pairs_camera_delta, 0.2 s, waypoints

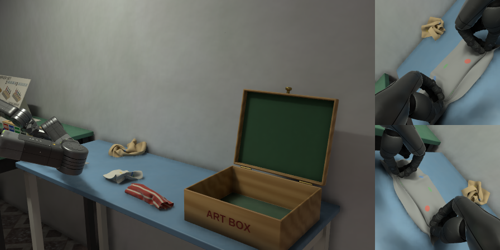R -532 173 1763, 1 97 24, 33 -23 92, 0, tips 16 41 125, 24 51 126, 4 46 125, -10 40 61, -20 39 55. L -655 147 1872, 0 97 24, -86 12 -49, 0, tips 15 -44 122, 24 -55 124, 6 -54 124, -10 -43 56, -22 -42 51. Base. Camera 615, -1 -97 -25

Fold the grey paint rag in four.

R: position x=+0 y=-1 z=+0 thumb thumb_x=+2 thumb_y=+24 thumb_z=-10 index index_x=-3 index_y=-11 index_z=-5 middle middle_x=+1 middle_y=-10 middle_z=-6 ring ring_x=+0 ring_y=+0 ring_z=-2 little little_x=+0 little_y=+0 little_z=-2 | L: position x=+0 y=-1 z=-1 thumb thumb_x=+2 thumb_y=-14 thumb_z=-6 index index_x=-2 index_y=+8 index_z=-3 middle middle_x=-1 middle_y=+6 middle_z=-3 ring ring_x=+0 ring_y=+0 ring_z=+0 little little_x=+0 little_y=+0 little_z=+0 | base forward=+0 left=+0 turn_left=+0.0
